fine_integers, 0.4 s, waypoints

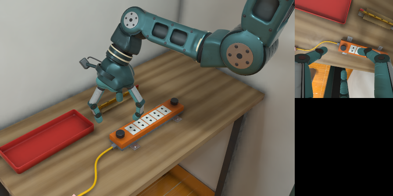R 397 118 129, -2 -9 -100, -18 -98 9, 88, tips 0 -57 153, 43 25 153, -43 25 153. Base. Camera -174 577 733, 57 -56 -61, -67 -74 5
39690,11790,12891,30389,-2704,-184,8778,0,-5736,15285,4297,2481,15282,-4294,2479,15283,0,0,0

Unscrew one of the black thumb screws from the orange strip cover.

39954,10737,12381,29891,-5248,-266,8104,0,-5146,15285,3840,2219,15234,-3837,2217,15235,-47,0,1
